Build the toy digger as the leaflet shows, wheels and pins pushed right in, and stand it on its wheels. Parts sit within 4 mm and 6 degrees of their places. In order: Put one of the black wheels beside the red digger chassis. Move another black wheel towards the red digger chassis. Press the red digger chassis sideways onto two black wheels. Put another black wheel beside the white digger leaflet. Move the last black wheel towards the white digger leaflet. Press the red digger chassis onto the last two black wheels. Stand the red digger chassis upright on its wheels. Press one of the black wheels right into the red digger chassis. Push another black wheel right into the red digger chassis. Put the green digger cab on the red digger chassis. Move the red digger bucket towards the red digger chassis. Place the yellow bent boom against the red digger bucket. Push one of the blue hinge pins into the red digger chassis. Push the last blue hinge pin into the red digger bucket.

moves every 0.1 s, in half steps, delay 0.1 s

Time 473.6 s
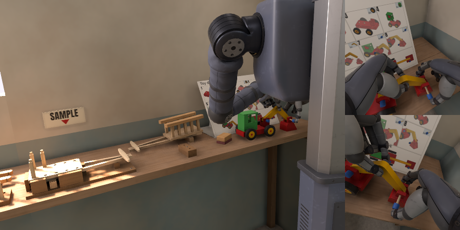C513 R640590581470595490470500595065t515507624i524587626m506587625r490540564l478540558e699554492 L623576580549585516531500405004t515466624i516440625m507455563r490457556l478458550e541558506

Rm500478495r500500497
Rt504546488i498475497m499474494r500500497l501501498
Rr500500497l500501498
Rr500500497l500500498
Rt504547487r500501497l500500498
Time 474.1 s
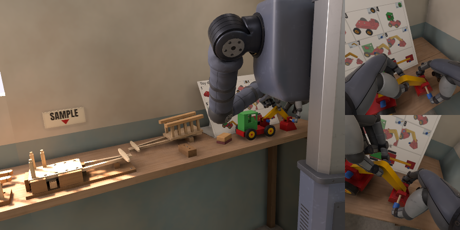C513 R640590581469595490470500595063t515508625i523586626m506586625r490540559l479540554e699554492 L623576580549585516531500405004t515466624i516440625m507455563r490457556l478458550e541558506

Rt503537493i499482498m500481496
Rt501513500i500494500m500493500r500500501l500500501
Rt500499500i500501500m500501500
Rt500498500i500502500m500502500
Rt500498500i500503500m500503500
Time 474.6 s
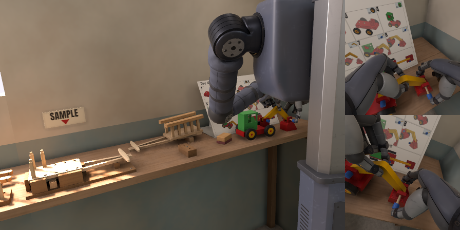C513 R640590581469595490470500595068t515505625i523588626m506588625r491540559l478540554e699554492 L623576580549585516531500405004t515466624i516440625m507455563r490457556l478458550e541558506

Rt500497500i500504500m500504500
Rt500494499i500506500m500505500r500500502l500500502
Rt500497500i500502500m500502500r500500504
Rt500499500r500500504
Rt500502500m500499500r499501503l500500502
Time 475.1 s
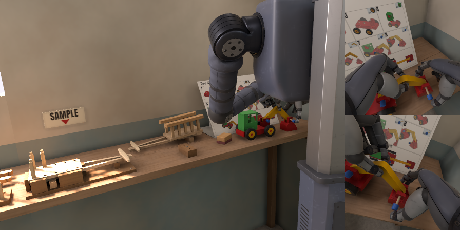C513 R640590581470595490470500595077t515500624i523592626m506592625r491540563l478540556e699554492 L623576579549585516531500405004t515466624i516440625m507455563r490457556l478458550e541558506

Rr500500502
Rr500500502l500500502
hold
Rl501499502
Rl501499501
hold
R500500496505504504500
R502498492509506509500
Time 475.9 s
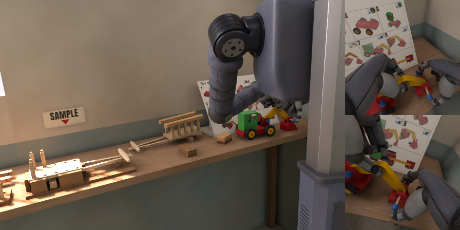C513 R640590581468594492471499596075t515502624i523592626m506592625r490540566l479539560e700554491 L623576580549585516531500405004t515466624i516440625m507455563r490457556l478458550e541558506

R503498494507504505500
hold
hold
hold
Rt500506500i500496500m500495500
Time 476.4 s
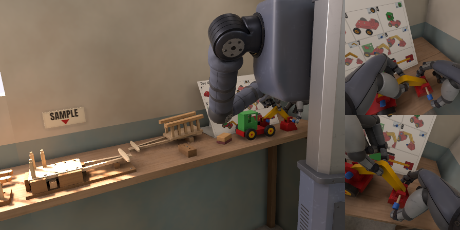C513 R640590580466594495473495596075t515502624i523592626m506592625r490540566l479539559e700554488 L623576580549585516531500405004t515466624i516440625m507455563r490457556l478458550e541558506

hold
Rt500506500m500495500
Rt500501500i500496500m501500500
hold
Rt500505500i500499500m500498500
Rt501521499i500493500m499491499r500500498l500500498
Rt502537494i499485499m499483497r500500497l500500497
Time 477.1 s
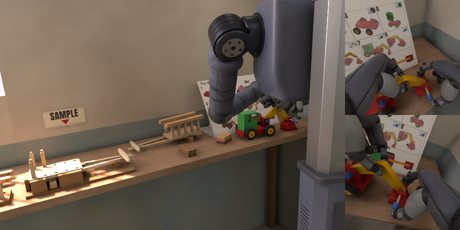C513 R640590580466594495473495596066t515507624i523588626m506588625r490540565l479539559e700554488 L623576580549585516531500405004t515466624i516440625m507455563r490457556l478458550e541558506

Rt503546489i499478498m499477495
Rt503543490i499479498m500478495r500500497l501501497
R500500500t503539491m500478496r500500497
Rt500501500i500497500m500497500r500500502l500499503
Ri500496500m500496500r499501504l500499503
R500498500495498498500l500499503
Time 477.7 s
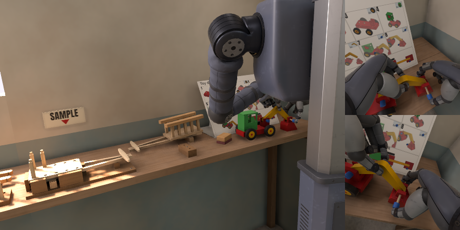C513 R640590580466594495473495596066t515506624i524587626m507587625r490540564l479539558e700554488 L623576580549585516531500405004t515466624i516440625m507455563r490457556l478458550e541558506

R501498502492496498500i500495500m500495500r500500502l500500502
R500496504489494497500t500506500
R499496503489494497500t500507500m499495500
R499496503489494497500t500508500i499495500
R500498500492494498500t500509500
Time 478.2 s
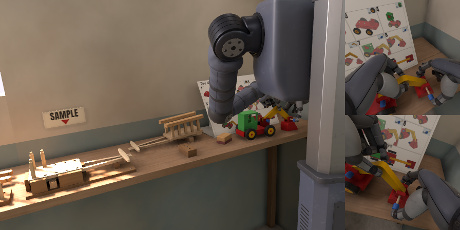C513 R640589580469594485469505595066t515505624i524586625m506586626r490540566l479539560e700552494 L623576580549585516531500405004t515466624i516440625m507455563r490457556l478458550e541558506

R500498500495496498500t500510500
Rt500511500i500495499m500495499
R500500500t500511500
Rt500512500i500494500
Rt500513500i500494500
Rt501514500m500494500
Rt501514500i500492500m500494499r500500499l500500499 Lt502488496
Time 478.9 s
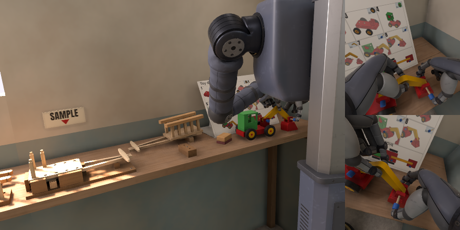C513 R640589580470594482467507594065t515505624i524586625m506585625r490540566l479539560e699552496 L623576579549585516531500405004t515466624i516440625m507455563r490457556l478458550e541558506

R500500500503502501500t502528497i499485499m500487498r500500497l500500498
R498502501505502502500t503544491i498477497m500479495l501500497
Rt504548488i498475496m499477494r500500497l501501497
R499500503503502501500t504547487i498474496m499476494r500500497
R497500504t499497500i500499500m500500501r500500502l500500502
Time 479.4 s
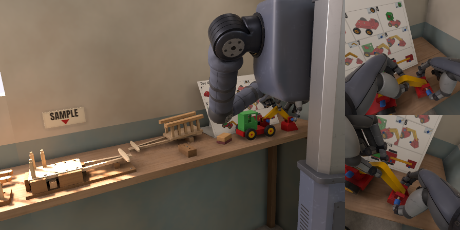C513 R640590581469594485468504595047t516518624i523580625m506579624r490540562l479540556e699553495 L623576579549585516531500405004t515466624i516440625m507455563r490457556l478458550e541558506

Rt499495500r500501503l500499503
Rt499495500i501500500r500501503
Rm501500500r500500502l500500502
Rt500499500l500500501
Rt500501500
hold
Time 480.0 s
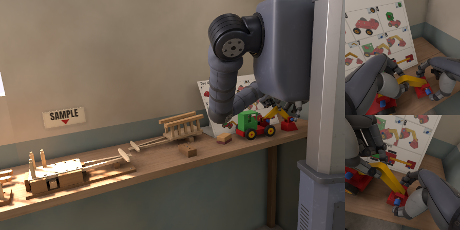C513 R640590581469594486469504595053t515513624i524581625m507581626r490541566l479539560e699553495 L623576579549585516531500405004t515466624i516440625m507455563r490457556l478458550e541558506

hold
R499502498503502501500t500508500m499491500
R498502501505502502500t500505500i499498500m499497499 L498500501
R497502504505502502500t501517497i499491499m499492497r500500498l500501498
R497502506t503533492i498483498m500485495r500500497l501500497
R498502508t505544485i498478496m500479493l501500497
R498500505503500501500m499479493r500500497l501501497 L500500500
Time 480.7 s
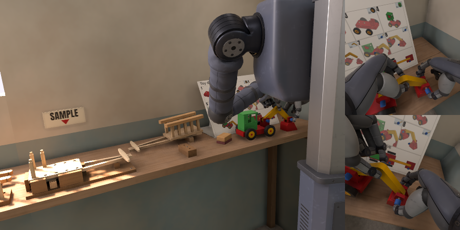C513 R639590582468594489470501595047t514516624i524578625m506579625r490541563l479539557e698554494 L622576580549585516531500405004t515466624i516440625m507455563r490457556l478458550e540558506

R499500503t505543484i498476495m499477493r500500497l501500497
Ri498476494m499476493l500500498
Rr499500497l500500498
Rt505543483m499478492l500500498
Ri498478494m499478492r500501497l500501498
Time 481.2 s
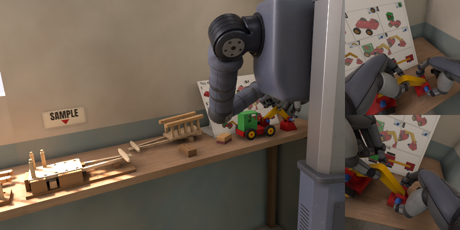C513 R639590583467594490470500595041t514519624i524575625m506575625r490540559l479540554e698554494 L622576580549585516531500405004t515466624i516440625m507455563r490457556l478458550e541558506

Rr500501498
Rl500501499
Rr500501499l500501499
Rl500501499
Rr500501499
Rr499501499
hold
hold
Rr500501500
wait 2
R499500503500498500500 L498500501500498500500
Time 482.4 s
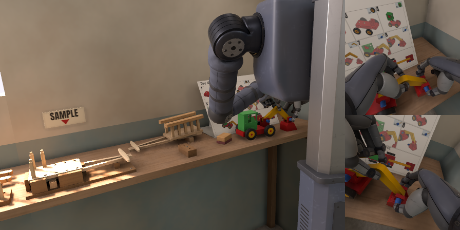C513 R639590583467594490470500595041t514519624i524575625m506576625r490543556l478542551e698554494 L622576580549585516531500405004t515466624i516440625m507455563r490457556l478458550e541558506

hold
R499500503
L500500500
Lt500489496
hold
Rt506544482
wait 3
Rt504536488i498482496m499482495 Lt500491497i501510497
Rt501514497i499493499m500493498 Lt500497499i501504499
Rt500499500i500501500m500501500 Lt500501500i500499500
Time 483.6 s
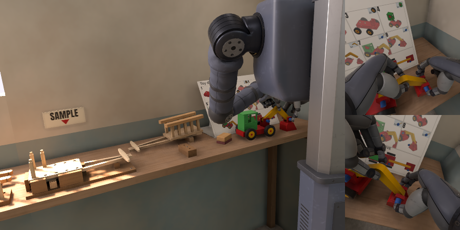C513 R639590584467594490469500595042t514518624i524576625m506576625r490543556l478542551e698554494 L622576580549585517532500405004t515467623i516440625m507455563r490457556l478458550e541558506

Rt500498500i500502500m500502500 Lt500502500i500498500
Rt500498500i500503500m500503500 Lt500503500i499497500
Rt500497500i500504500m500504500 Lt500504500i500496500
Rt501488499i500510500m500510500r500500503l500499501 Lt500506500i500493500m500499503r500502503l500501501
Rt501491500i500507500m500507500r500498506l501498505 Lt500506501i500494500m500501506r500502506l501502505
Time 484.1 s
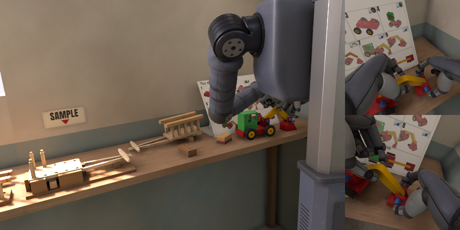C513 R639590584467594490469500595056t514512624i524582625m506582625r490543557l478541551e698554494 L622576580549585517532500405013t515472624i516434625m507455563r490458557l478459551e541558505

Rt501496500i500503500m500503500r500499503l500499504 Lm500500506r500501504l500501504
Rr500498505l500499503 Lm500500506r500500502l501501506
R500498500r500499504l500500502 L500496500r500500502
R505480502t500501500r500498503 L489482497l501501504e489494508
R515458503r500500502l501500502 L477462492i499499500m500500502r500500502l500500502
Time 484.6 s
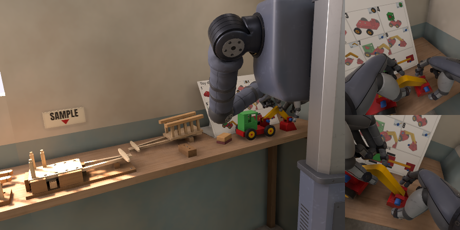C513 R640589584467594490469500595063t515508624i524586625m506586625r490540564l478540557e699553495 L622575580549585517532500405019t515476624i515430625m507455571r490459562l479461558e540558506

R525440500r500500502 L467444486r500500502
R533432494l500500502 L463434482m500501501r500500502
R539430488l500500502 L459432479m500501501r500500502
R542436484 L460436476
R536448487 L466448480m500501501e479488511
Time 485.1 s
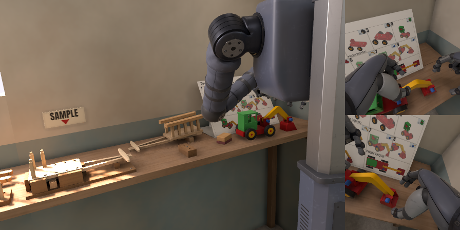C513 R649571582467594490469499595063t515508624i524586625m506586625r490540566l478539559e707546494 L611558575549585517532501405019t515476624i515429625m507456573r490459565l478461559e533556508

R527462490 L476462486
R515480494 L487480493
R505494497 L496494497
hold
L500500500
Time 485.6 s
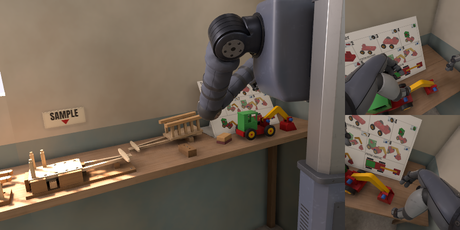C513 R653566580467594490469500595063t515508624i524586625m506586625r490540566l478539560e710543493 L608553572549585517532500405018t515476624i515429625m507457574r490459565l478461559e531555509

hold
hold
hold
hold
hold
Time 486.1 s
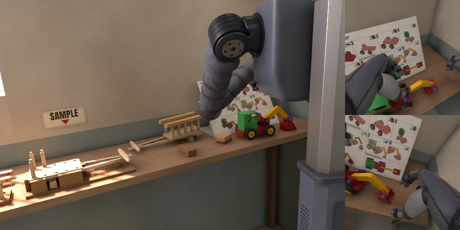C513 R653566580467594490469500595063t515508624i524586625m506586625r490540566l478539560e710543493 L608553572549585517532500405018t515476624i515429625m507457574r490459565l478461559e531555509

hold
hold
hold
hold
hold
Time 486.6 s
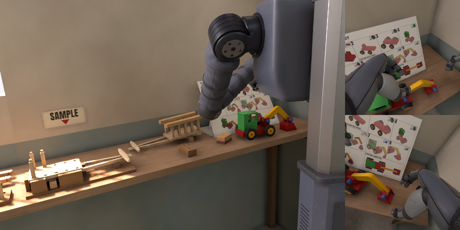C513 R653566580467594490469500595063t515508624i524586625m506586625r490540566l478539560e710543493 L608553573549585517532500405018t515476624i515429625m507457574r490459565l478461559e531555509

done
